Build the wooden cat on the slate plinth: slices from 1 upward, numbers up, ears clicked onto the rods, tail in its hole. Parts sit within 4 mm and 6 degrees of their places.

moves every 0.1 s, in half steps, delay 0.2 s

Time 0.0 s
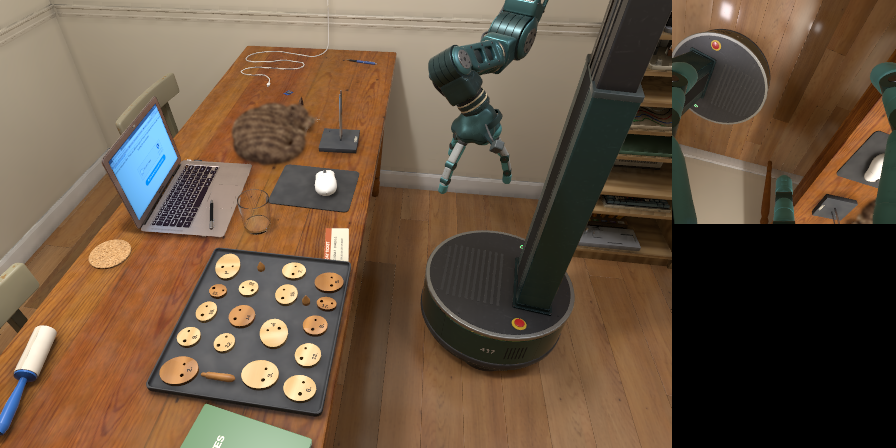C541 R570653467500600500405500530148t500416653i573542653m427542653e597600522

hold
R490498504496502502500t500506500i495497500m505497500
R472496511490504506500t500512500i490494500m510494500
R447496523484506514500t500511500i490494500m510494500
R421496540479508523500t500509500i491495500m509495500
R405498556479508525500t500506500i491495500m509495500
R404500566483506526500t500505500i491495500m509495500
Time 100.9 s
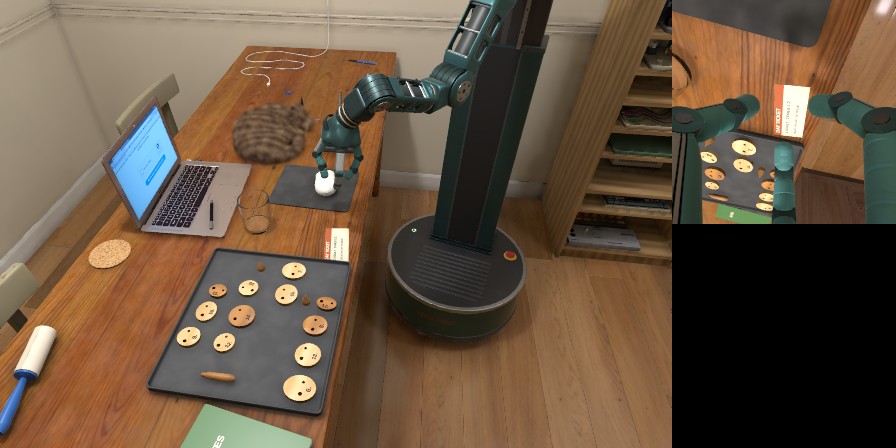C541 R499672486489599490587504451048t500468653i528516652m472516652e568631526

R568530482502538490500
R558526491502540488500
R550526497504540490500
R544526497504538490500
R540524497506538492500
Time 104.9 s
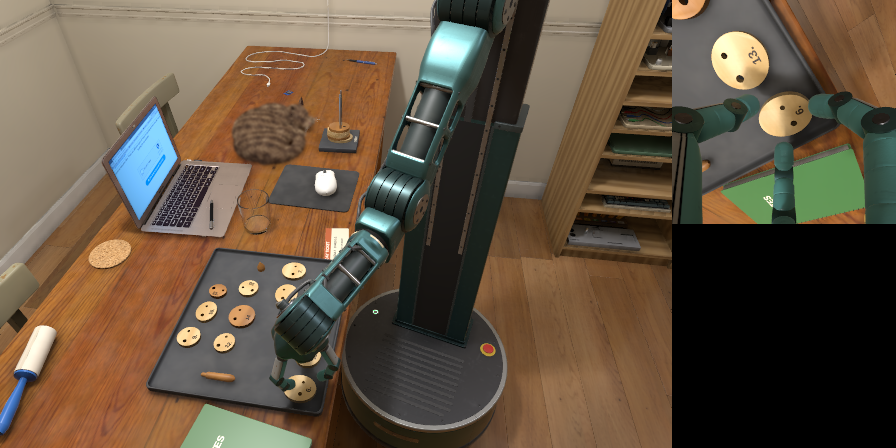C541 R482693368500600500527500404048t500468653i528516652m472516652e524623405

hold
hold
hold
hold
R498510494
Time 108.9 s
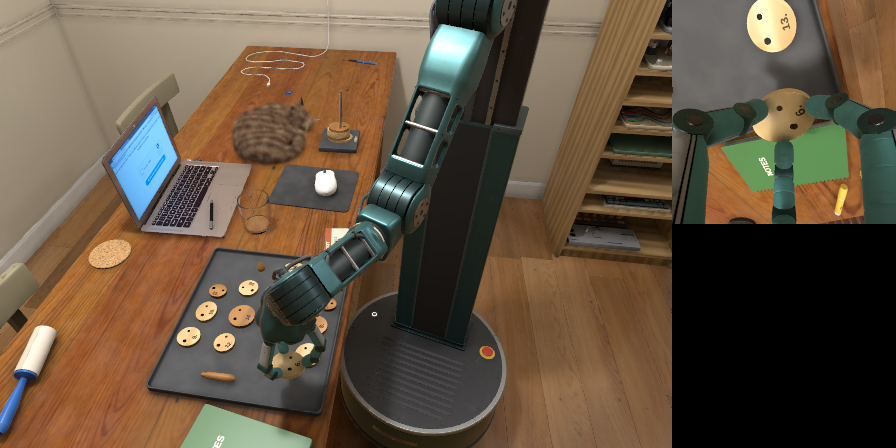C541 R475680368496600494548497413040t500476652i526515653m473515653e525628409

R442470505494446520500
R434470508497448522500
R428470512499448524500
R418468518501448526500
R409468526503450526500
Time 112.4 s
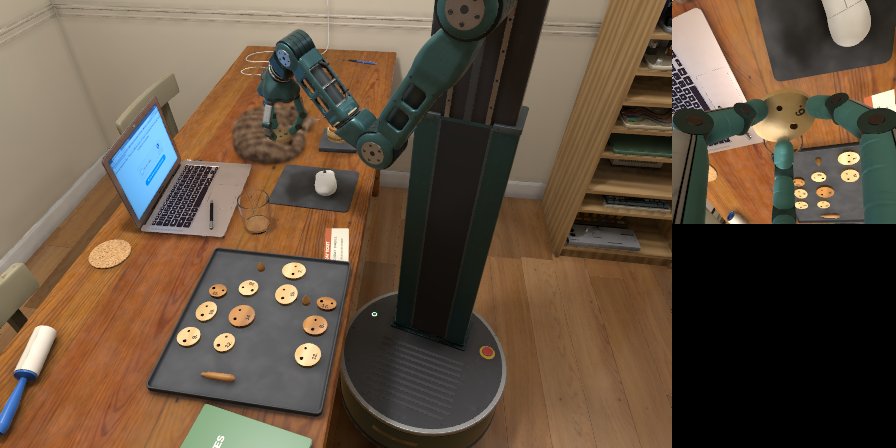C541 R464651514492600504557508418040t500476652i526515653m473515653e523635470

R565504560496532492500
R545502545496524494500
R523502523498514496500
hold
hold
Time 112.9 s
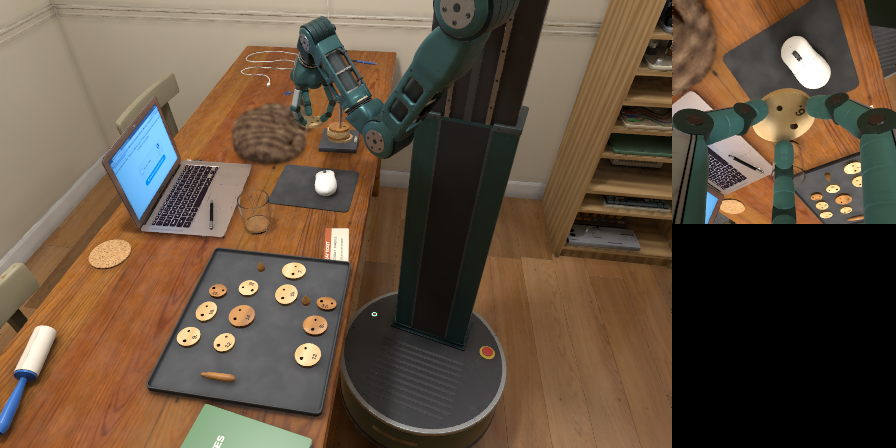C541 R482652531499600500533500406040t500476652i526515653m473515653e526634478

hold
B499500500
B492500500
B479500501
B463500501
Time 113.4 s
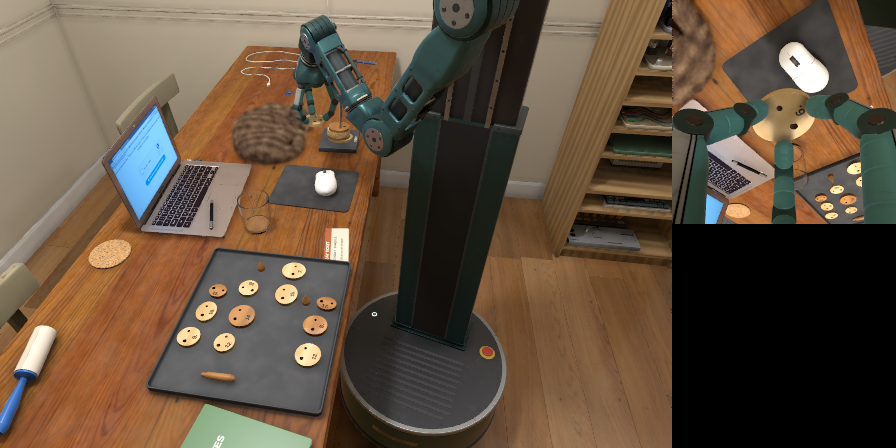C541 R483652532500600500531500405040t500476652i526515653m473515653e526634478

B450500502
R506500510498500500500 B441500502
B438500502
B441500502
B448500502
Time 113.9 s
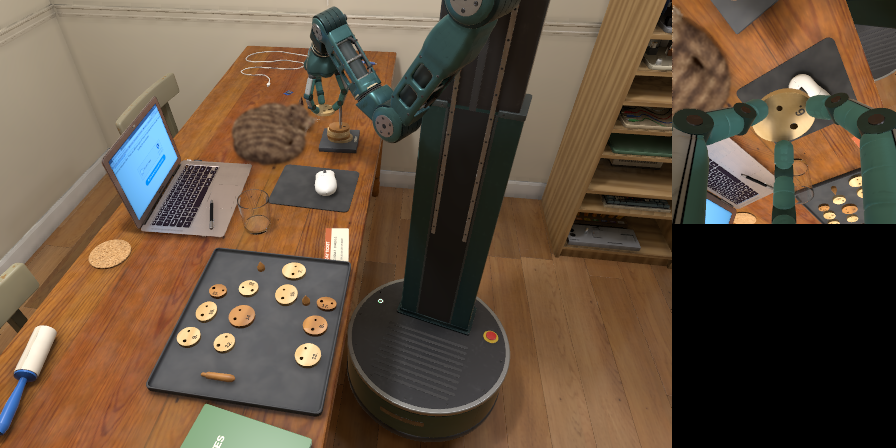C541 R491652549500600500531500405040t500476652i526515653m473515653e534634496

B459500502
B473500502
B488500501
hold
hold
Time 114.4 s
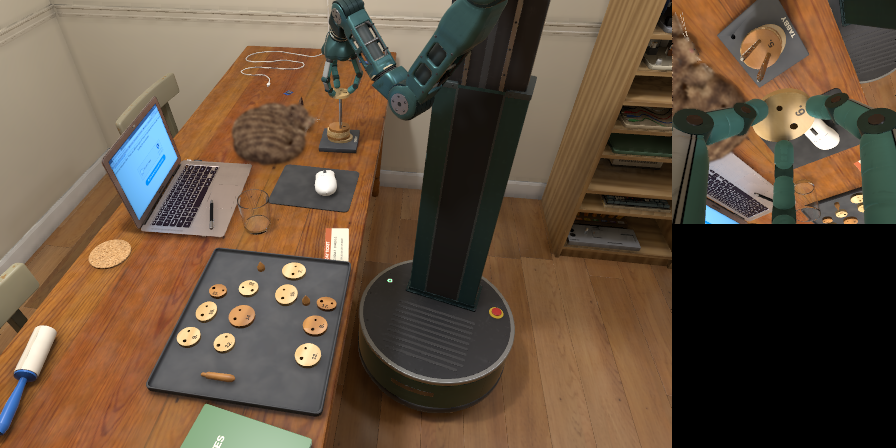C541 R500652572500600499532499405040t500476652i526515653m473515653e543634518

hold
hold
hold
hold
hold
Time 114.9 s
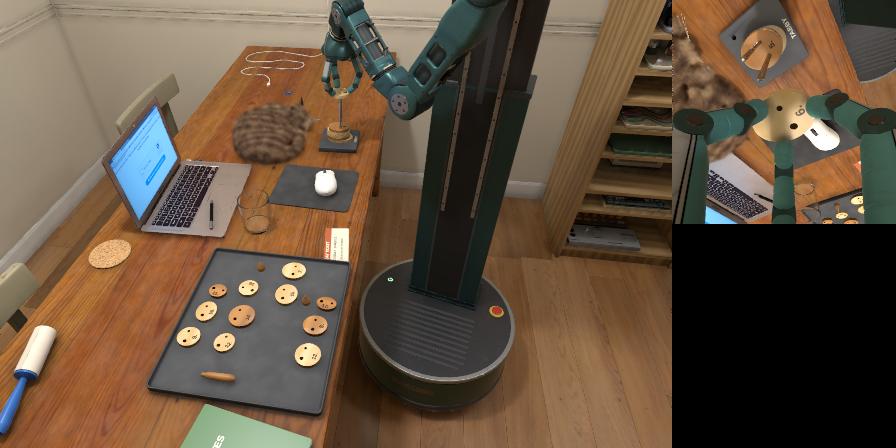C541 R500652571500600500532500405040t500476652i526515653m473515653e544634518

hold
hold
R500500506
R499500526
R497502548500502500500
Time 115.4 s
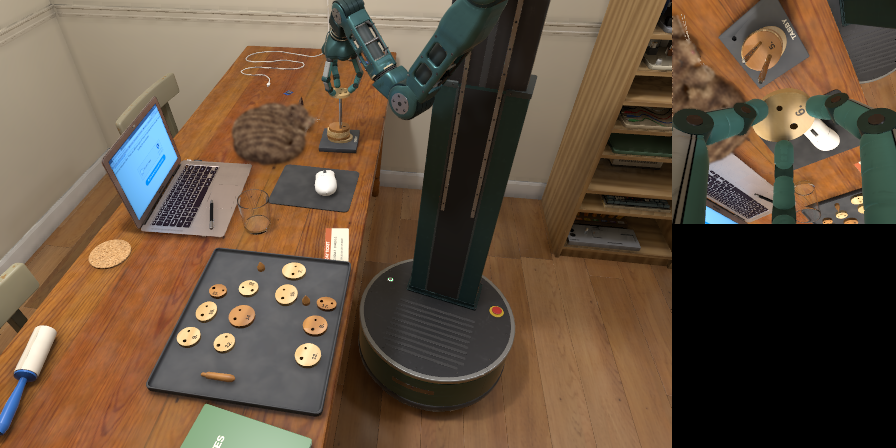C541 R500652571500600500532500405040t500476652i526515653m473515653e544634518

R495510556
R497518550
R499514530
hold
hold
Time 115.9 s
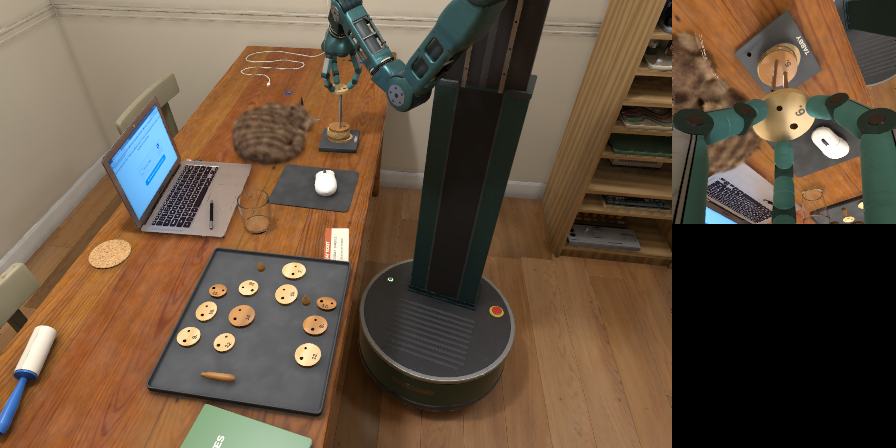C541 R499654581500600499531499405040t500476652i526515653m473515653e542631524

hold
hold
hold
hold
R500502500
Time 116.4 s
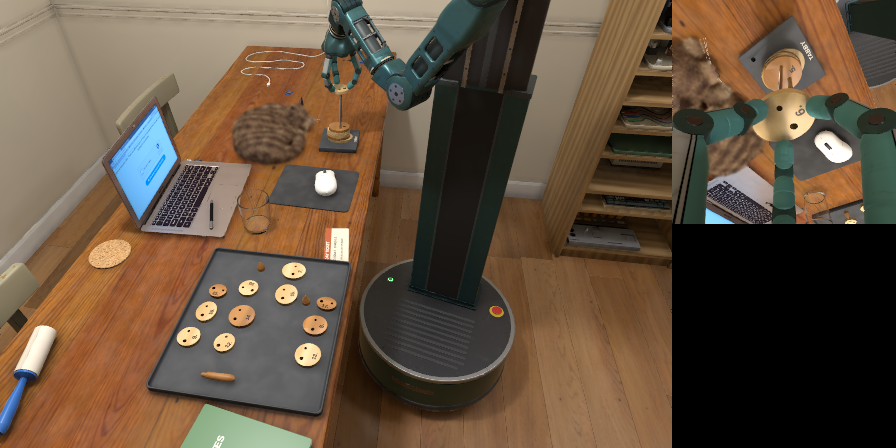C541 R500655583500600500531500405040t500476652i526515653m473515653e542631524

R500506500
R500510500
R500510500
R500510500
R500512500
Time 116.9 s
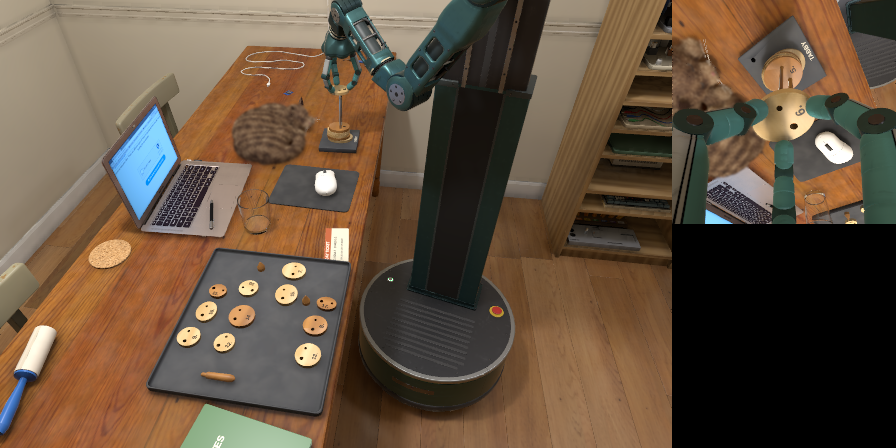C541 R499656583500600500531500405040t500476652i526515653m473515653e543631524

R498514500
R498512500
hold
R500500500
hold
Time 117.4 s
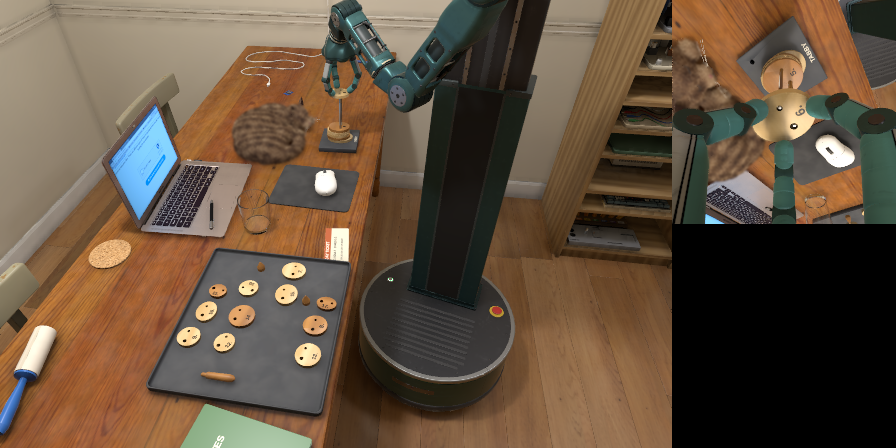C541 R500658583500600500531500405040t500476652i526515653m473515652e543632523

hold
hold
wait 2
R498518500
R498540500
R498562498
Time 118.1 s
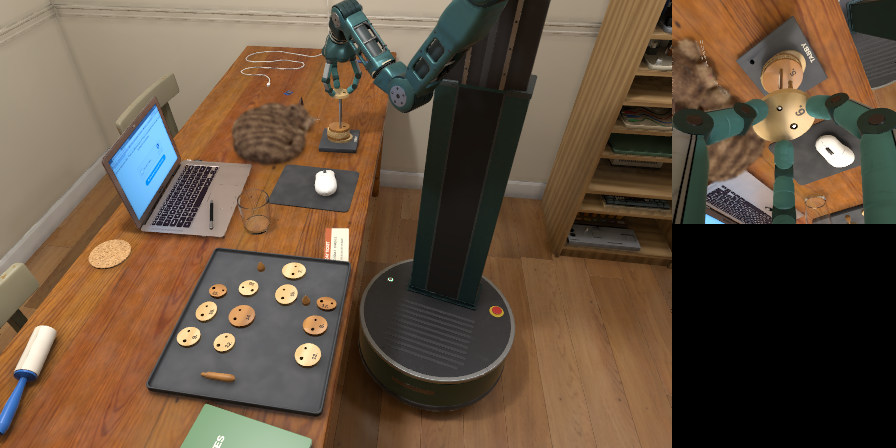C541 R500658583500600500531500405040t500476652i526515653m473515653e543632523

R498574500
R498582500
R498580500
R500566498
R500548500
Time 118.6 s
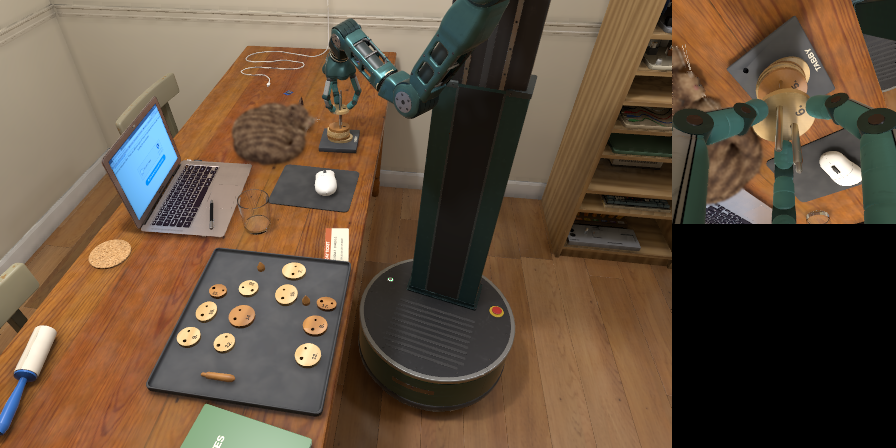C541 R499673583500600499531499405040t500476652i526515653m473515653e547635519

R500526500t500504498i491495496m509495497
Rt500496500i498499499m502499499
Rt500491500i503501499m498501500
Rt500490501i503502500m497502500
Ri504502500m496502500
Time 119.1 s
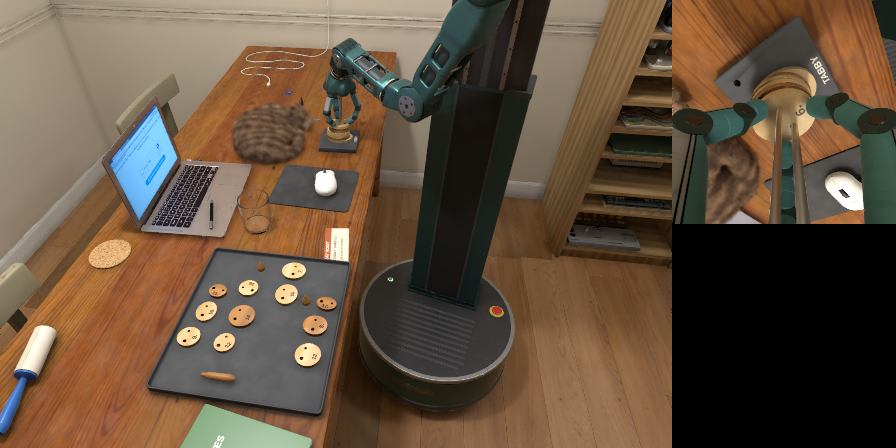C541 R500684583500600500531500405040t500475652i526515653m474515652e548636517

R500500500t500498500i502501500m498501500
hold
hold
hold
R500478500
R500450500
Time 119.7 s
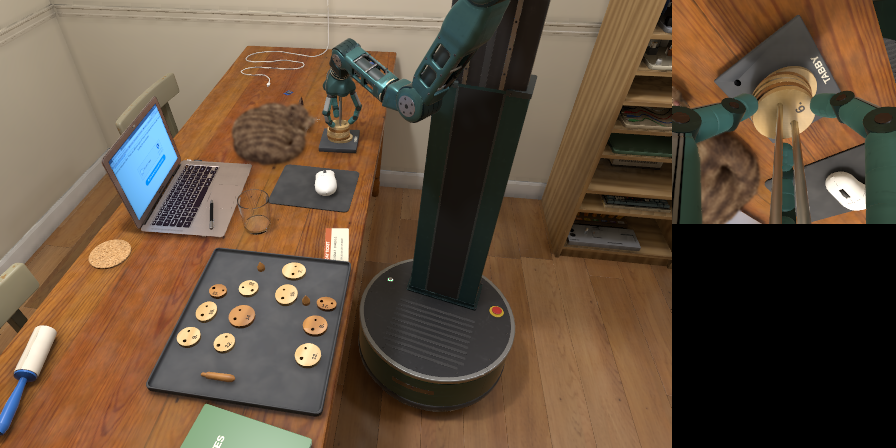C541 R499684583500600500531500405051t500466652i529517652m471517652e548636517

R500418500
R500398500t500502500i498499500m502499500
R498386496t500503499i496498499m504498499
R492392484t500502500i498499500m502499500
R477422451502494502500t500502499i497498499m503498499
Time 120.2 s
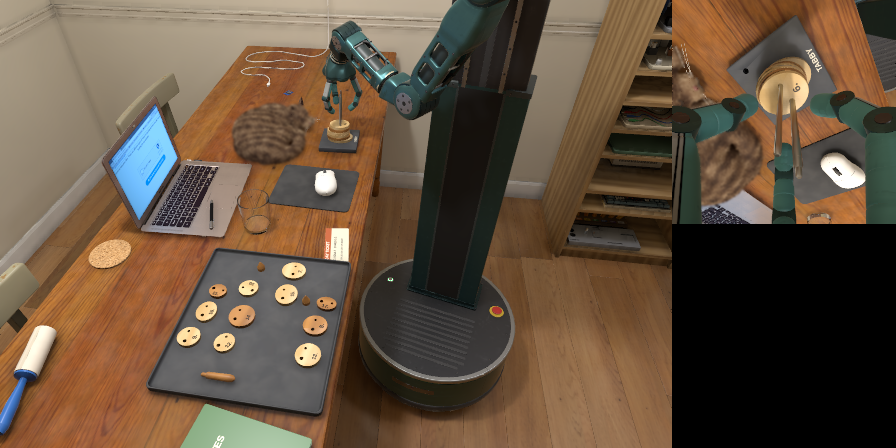C541 R499669583500600500531500405051t500467652i529517652m471517652e546634520

R464454419502488504500t500505499i494496498m506496498
R458482395502486504500t500500501i500500501m499500501
R457496389502488504500t500499501i502501501m498501501
R461506387
R467510387500498502500t500499500
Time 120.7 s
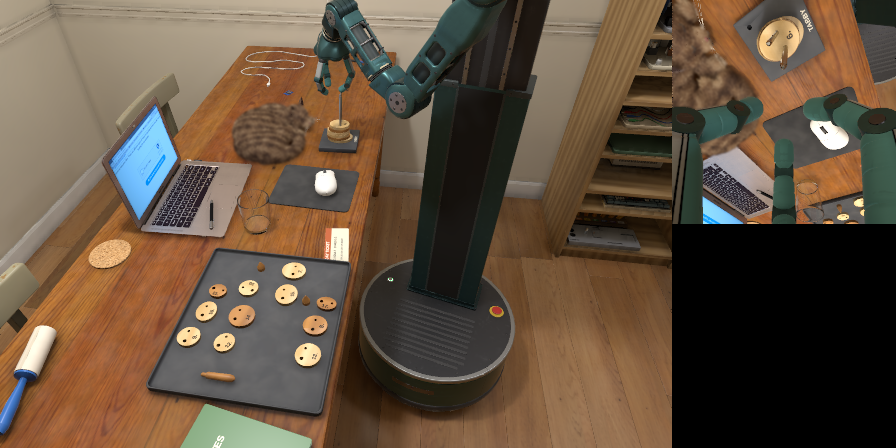C541 R493652569497600502537503407039t500471652i524514651m476514651e542634516

R473514387498502502500
R479516386496504502500
R483518384496506502500
R485518384
R485522386498500502500
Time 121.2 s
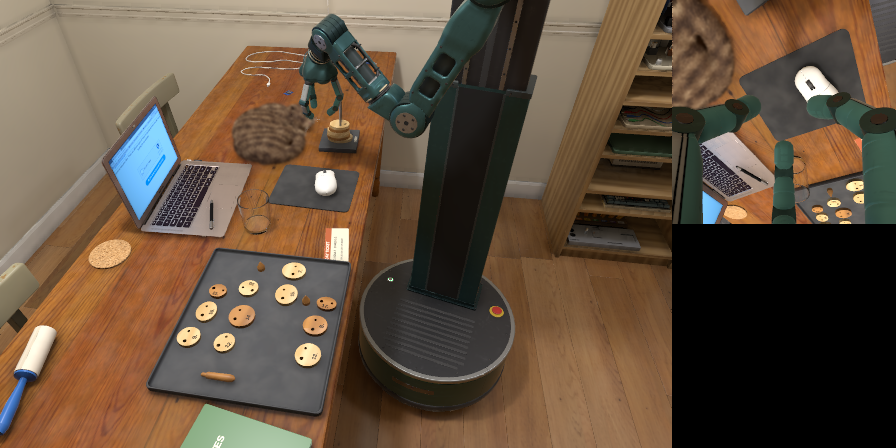C541 R485655540495600503538504408045t500469652i527516652m473515652e543638502

R483524386496496504500
R479526388496490506500
R473528391498484508500
R469530391498478510500
R465530391496476510500
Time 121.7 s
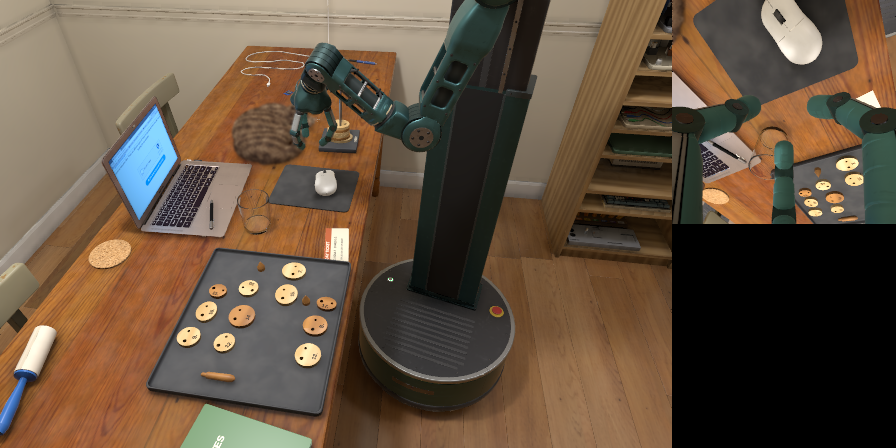C541 R480660511492600501539504408045t500469652i527516652m473515652e547640491

R468532393496480510500
R470534393494484508500
R475538393494492504500
R481538392494502500500
R490540394494516496500
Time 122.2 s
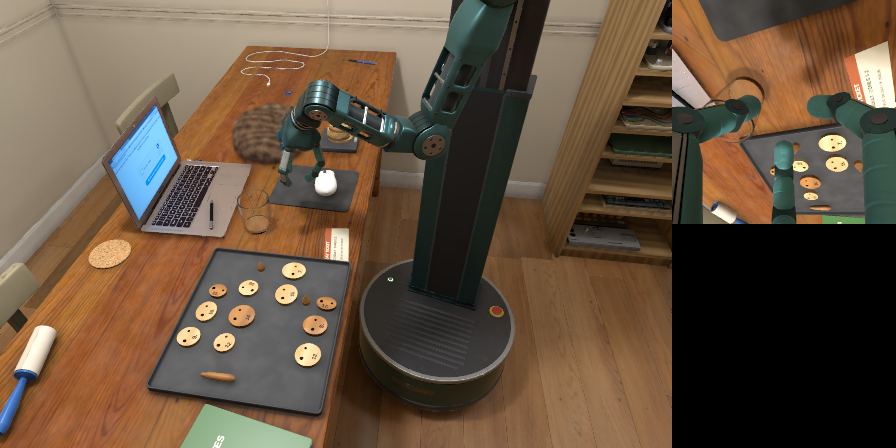C541 R472668483484599498554507416045t500469652i527516652m473515652e549640484

R496542400494526490500
R502540416494534488500
R506536430496538486500
R509534442500538486500
R507532448502538486500
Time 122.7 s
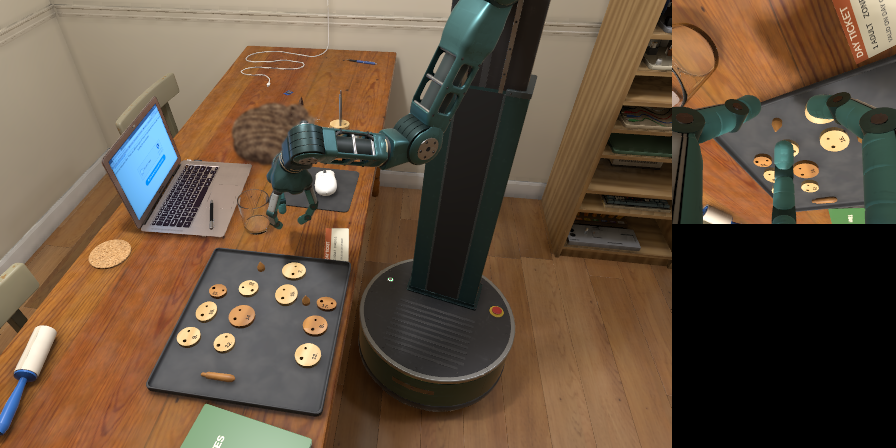C541 R469679457488599495541501409045t500469652i527516652m473515652e540636473

R505536450502538488500
R503538454504536490500
R503538460504524492500
R503532468502512496500
R502520482
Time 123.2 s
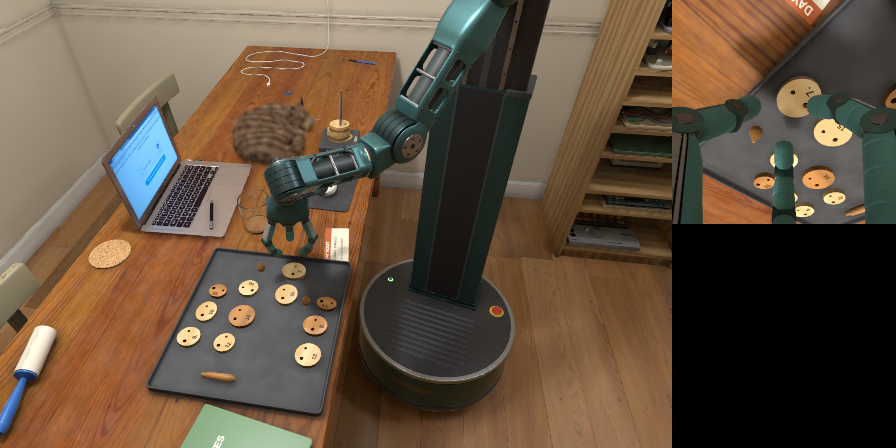C541 R471688444498600499508500400045t500469652i527516652m473515652e529627462

hold
R500500500
hold
hold
hold
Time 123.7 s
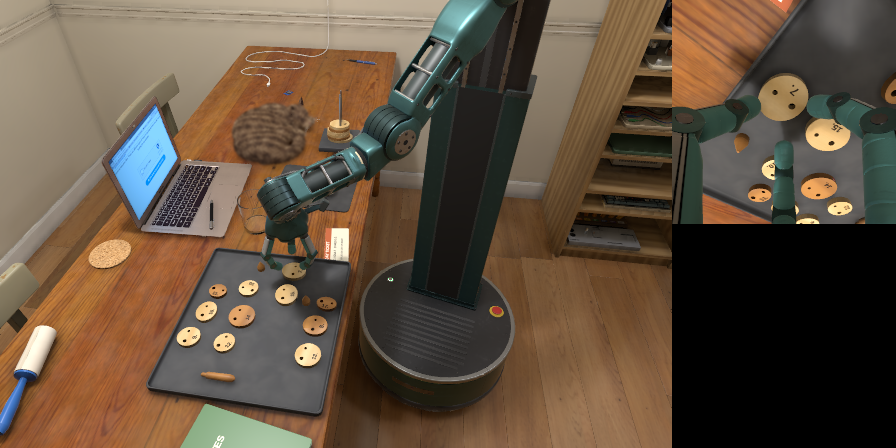C541 R471692439500600500503500400045t500469652i527516652m473515652e526623458

R502510500
R506520500
R506526500
R504528500
R502524500
R500516500
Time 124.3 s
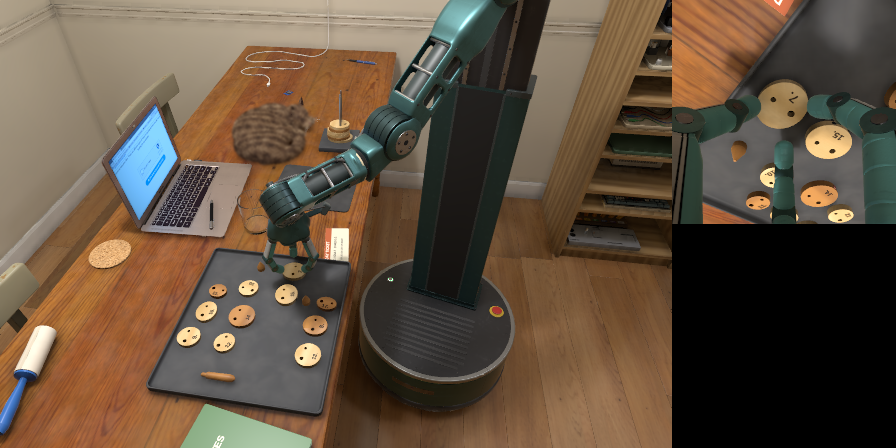C541 R472696440500600500503500400045t500469652i527516652m473515652e526623458

R500508500
R500504500
hold
hold
Ri498499500m502499500
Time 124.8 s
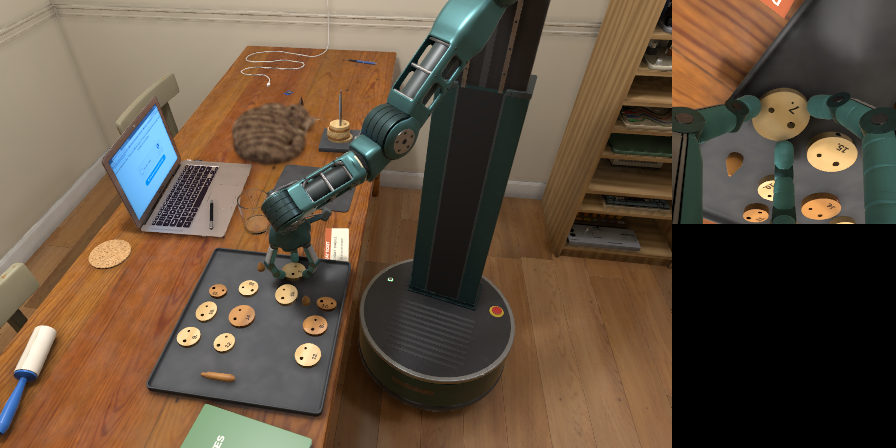C541 R472700440500600500503500400045t500469652i527516652m473515652e525622457

Ri496498500m504498500
hold
Ri496498500m499500500
Rt500503499i497498498m503498498
Rt500506498i494496497m507496497
Rt500507498i493496497m508495497
Rt500506499i493496498m508495498
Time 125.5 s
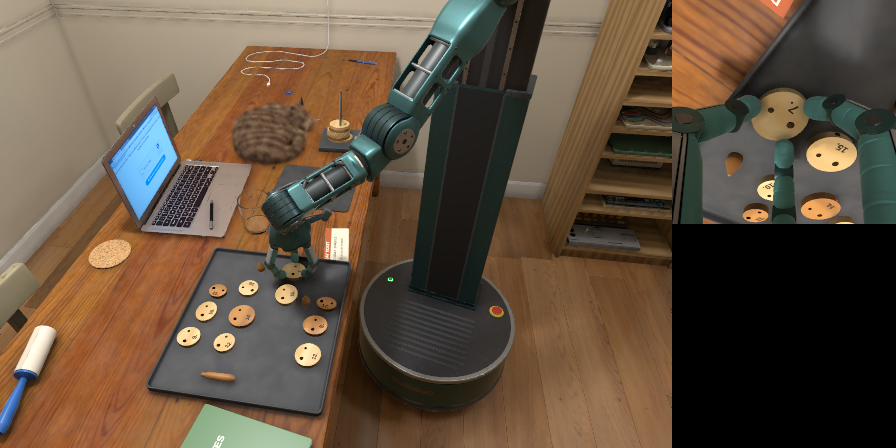C541 R472700439500600500503500400041t500470652i524514652m475514652e525622457

Rt500504499i492495497m509495497
Rt500505499i491495497m510494497
Rt500505498m510494496
hold
R500498500
R500490500
R498470502i491495496
R498452504500498500500
R498434512498492502500
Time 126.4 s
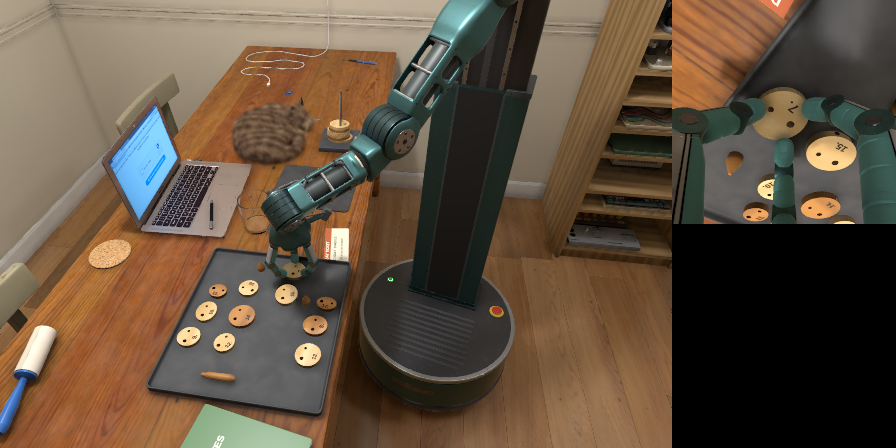C541 R472699439500600500503500400037t500473651i523513652m476514652e525622457

R494426518496482504500
R491438522496472508500
R484454518496466510500
R480466518496462512500
R474468519498462514500
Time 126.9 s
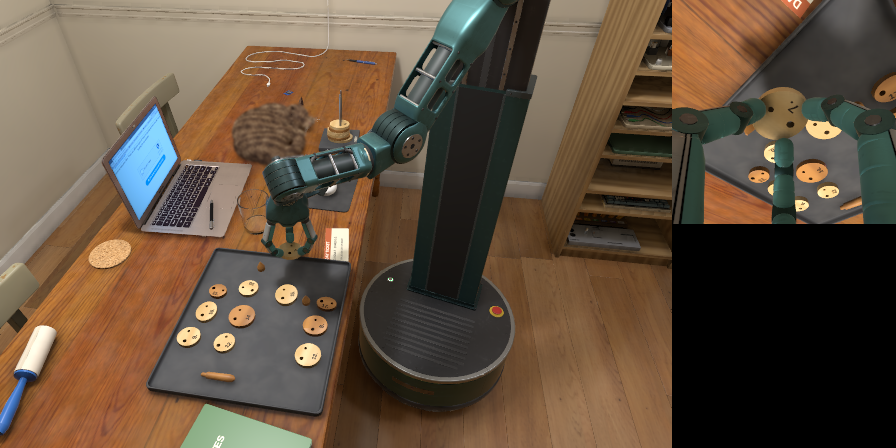C541 R471683442497600498514498401037t500473651i523513652m476514652e531628462

R470468521500462514500
R467468523500462514500
R463468531500462514500
R459466537502464516500
R453462551504466516500
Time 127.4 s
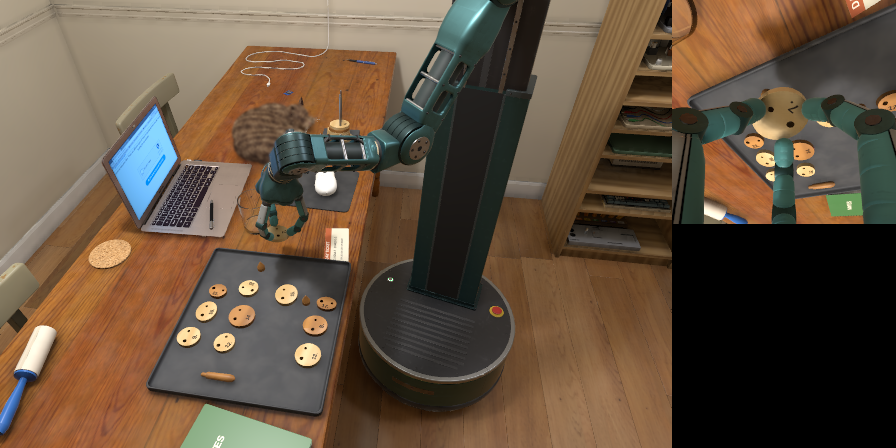C541 R464675447487599494546500411037t500473651i523513652m476514652e535632468

R451460565506468516500
R458460585506476512500
R468462599506490508500
R489466608504504502500
R507470610504516496500
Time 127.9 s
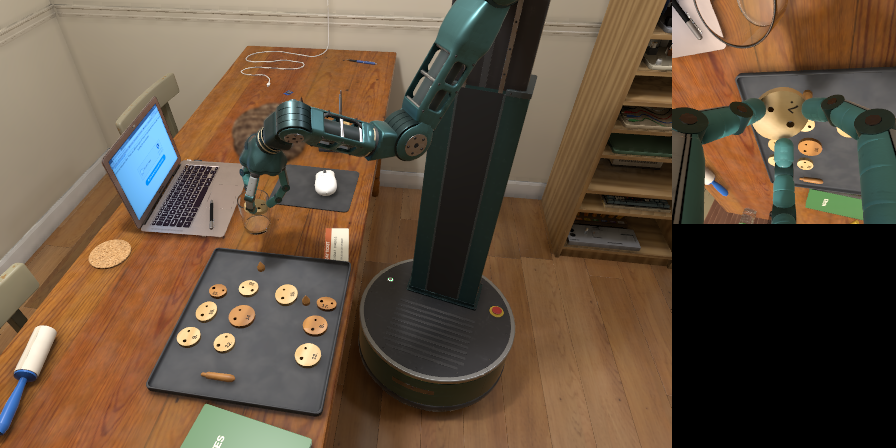C541 R453665462477597492569510428037t500473651i523513652m476514652e536634476

R525474607502526492500
R534474605502532488500
R544478605500534486500
R548480603500536488500
R552484603500534488500
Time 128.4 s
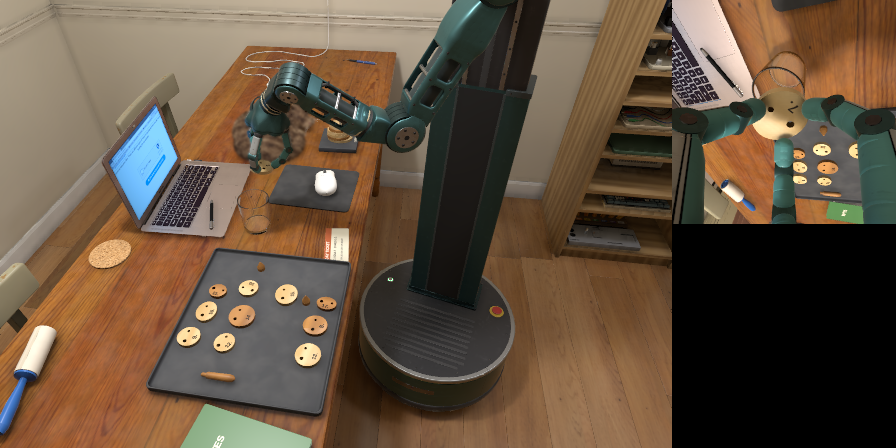C541 R455658490480598497558510419037t500473651i523513652m476514652e534635485

R552484603502532488500
R550486603502526490500
R546488605502518492500
R542490607502510494500
R539490609502506496500
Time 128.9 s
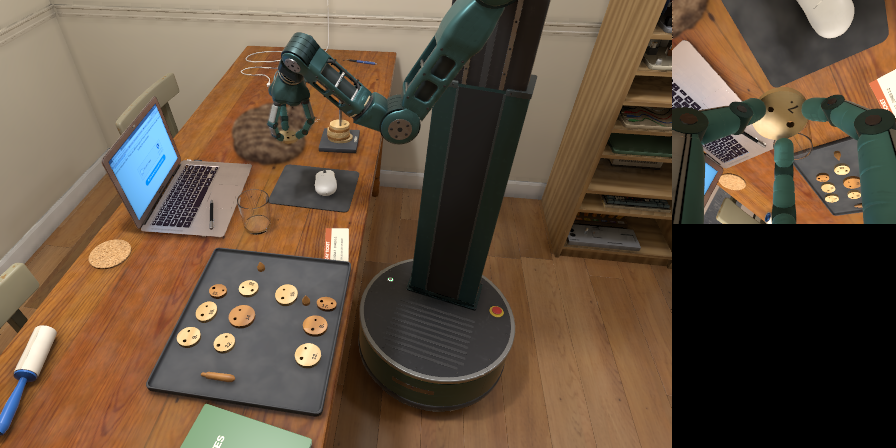C541 R468653516490599501535505406037t500473651i523513652m476514652e534635494

R537492611
R537494611504500500500
R543498609504500498500
R548500605502504496500
R554502603500512496500
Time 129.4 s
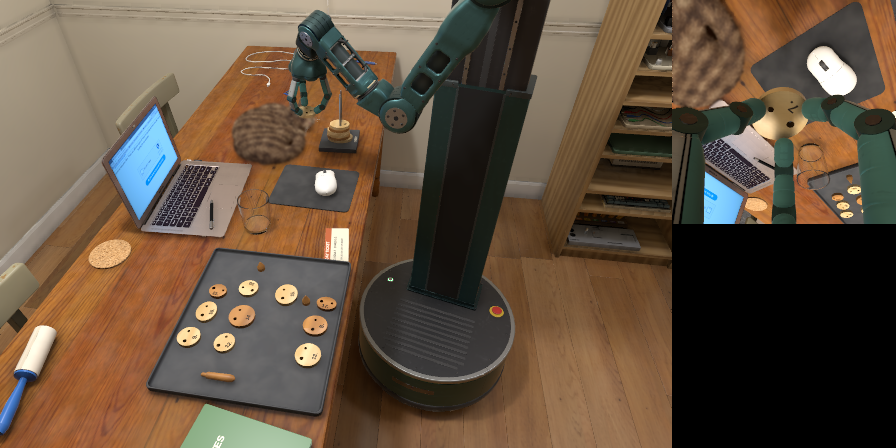C541 R479651544493600502530504405037t500473651i523513652m476514652e537635505

R560504599498518494500
R562508597496526494500
R560512593496528492500
R546512575498520494500
R529510553500510496500
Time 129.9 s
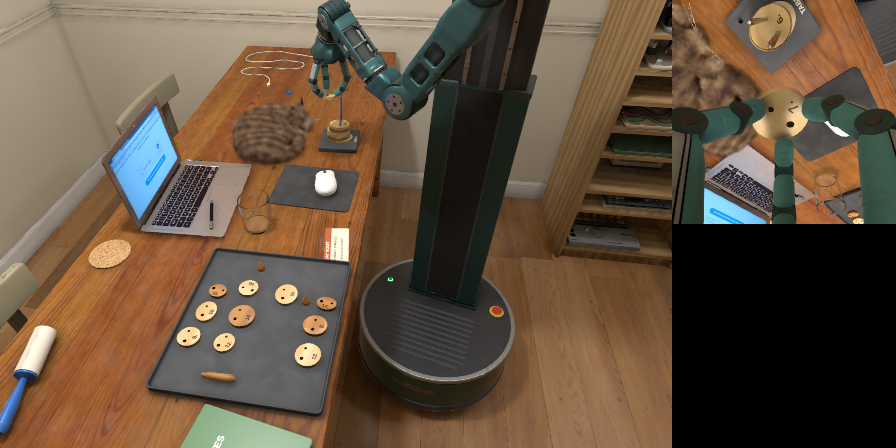C541 R493652570497600501519502402037t500473651i523513652m476514652e540633517

R515506526
R504502508
hold
hold
R500500500
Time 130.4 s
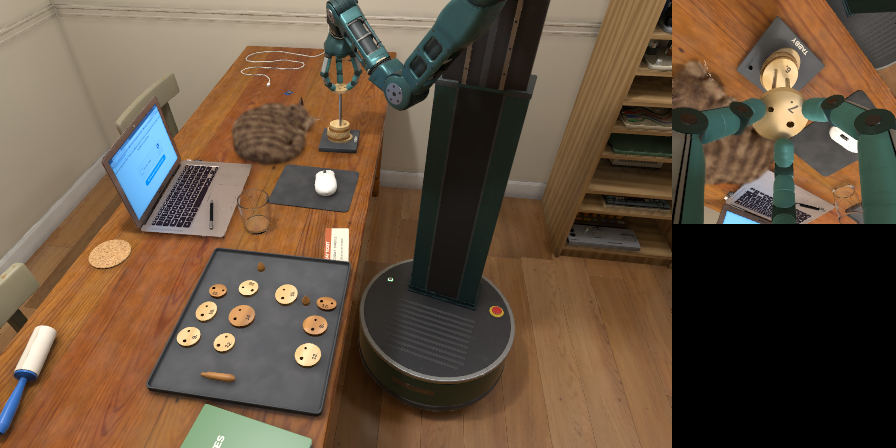C541 R501654582500600500509500400037t500473651i523513652m476514652e541631523

hold
R500504500
R498508500
R498510498
R500510498
R500510500
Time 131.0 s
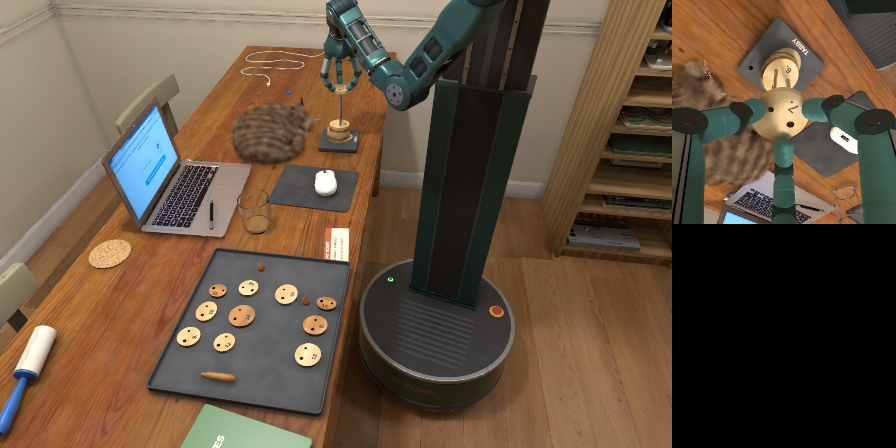C541 R500655582500600500509500400037t500473651i523513652m476514652e541631523

R500510500
R500510500
R500510500
R500508500
hold
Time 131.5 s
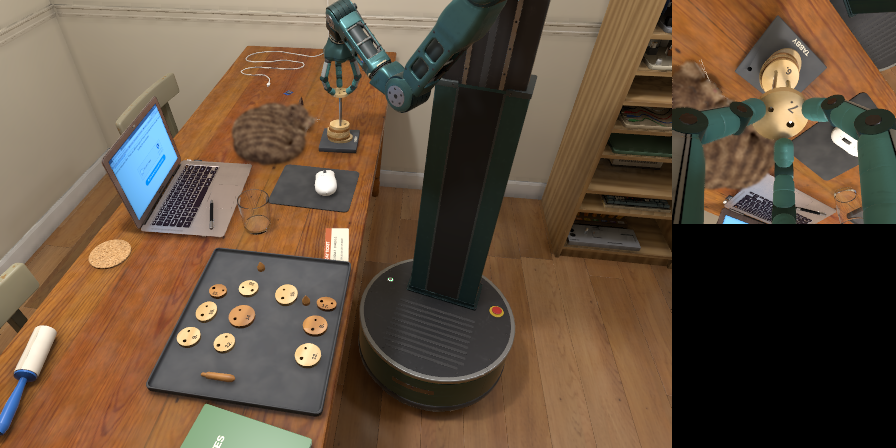C541 R500658582500600500509500400037t500473651i523513652m476514652e542632522

hold
hold
R500516500
R500534500
R500556500
R500566500500500502500
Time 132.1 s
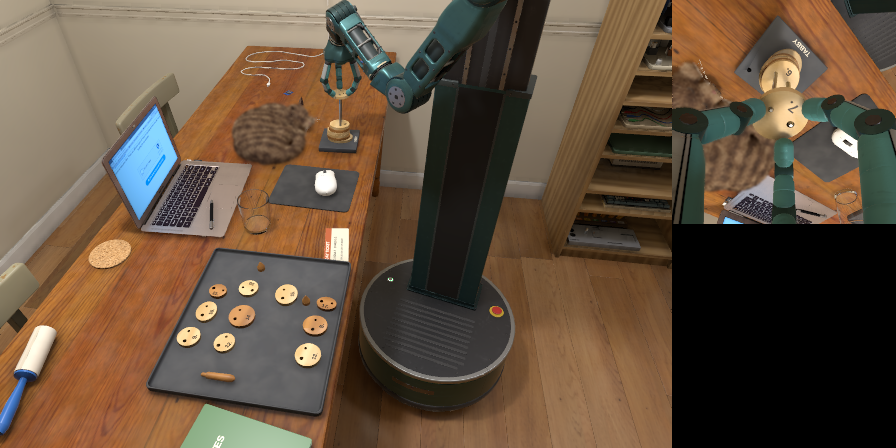C541 R500660582500600500509500400037t500473651i523513652m476514652e542632522

R500574500
R500572500
R500560500
R500544500
R500524500t500503499i494497498m506496498
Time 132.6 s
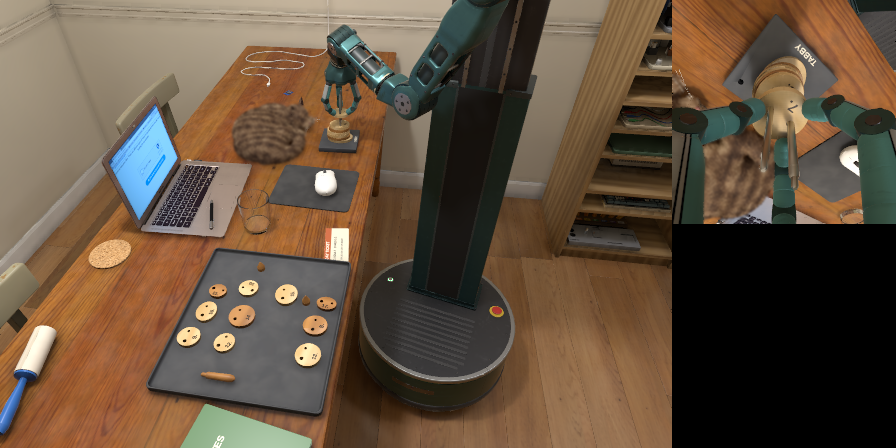C541 R500676582500600500509500400037t500473651i523513652m477514652e546635518

Rt500498500i501501499m500500499
Rt500494501i506503500m495503500
Rt500493501i506504501m494503501
Rt500495501
hold
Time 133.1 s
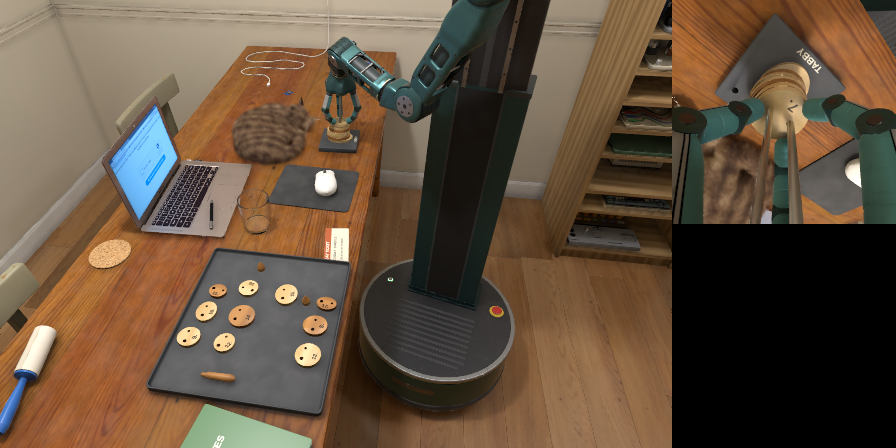C541 R500682582500600500509500400039t500471651i524514651m476514651e547636517

hold
R500478500
R500452500
R500420500
R500402498t500503500i497498500m503498500
